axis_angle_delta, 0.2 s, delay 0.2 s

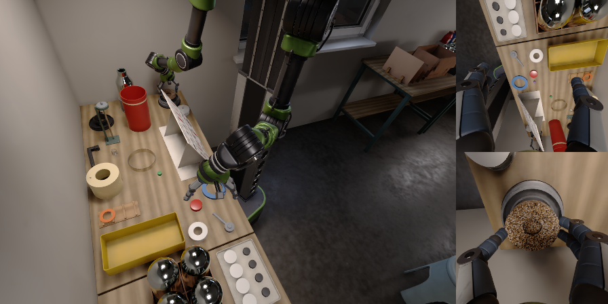R 34 -602 80, 0 0 -100, 95 -32 0, 80, tips 0 -48 145, 12 49 147, -12 48 146. L 474 293 390, 0 0 -100, 83 -56 0, 126, tips 0 75 145, 12 -74 147, -12 -74 147. Base. Camera 766 570 1041, -52 -42 -74, -72 69 11

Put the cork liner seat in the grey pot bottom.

right position: 0.0 0.0 -0.9; gripper: 6.5; thumb: 0.0 1.4 0.0; index: 0.0 -1.2 0.0; middle: 0.0 -1.4 0.0
left position: 0.0 0.0 0.0; rotation: -1.00 -0.01 -0.05 0.1
base: 0.0 0.0 0.0
